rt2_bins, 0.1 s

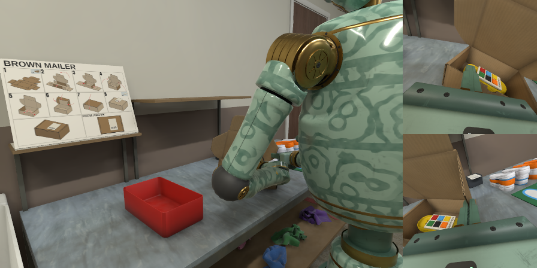R 469 -102 134, 99 -3 -13, -3 -100 -2, 2. L 457 92 114, 99 1 -17, 1 -100 2, 0. Base. Camera -324 653 422, 89 -43 -17, -44 -90 -2

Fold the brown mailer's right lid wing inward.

0 128 128 128 128 128 128 255 128 128 128 128 128 128 255 128 128 128
